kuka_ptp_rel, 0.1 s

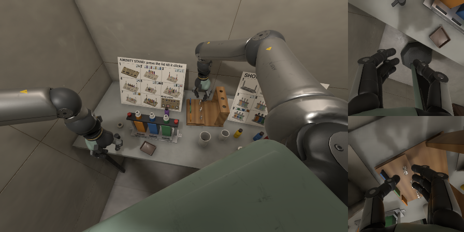R joints 90 40 -126 57 -64 17 -109, 595 -454 86, -7 -6 -100, -76 -64 9, 26, tips 0 -23 145, 23 20 147, 0 21 146, -23 21 146. L joints 105 26 -120 118 -63 1 -105, 438 118 174, 1 1 -100, -22 -98 -1, 30, tips 0 25 145, 23 -30 147, 0 -22 147, -23 -30 146. Torso joints 827. Base. Head -26 55. Camera 121 -33 743, 51 -25 -82, -43 -90 0

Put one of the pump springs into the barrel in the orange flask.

R: PTP_REL {A1 -0.51, A2 -0.16, A3 0.03, A4 -0.25, A5 0.39, A6 -0.07, A7 0.09}
R: GRIP(26.2)
L: GRIP(29.9)
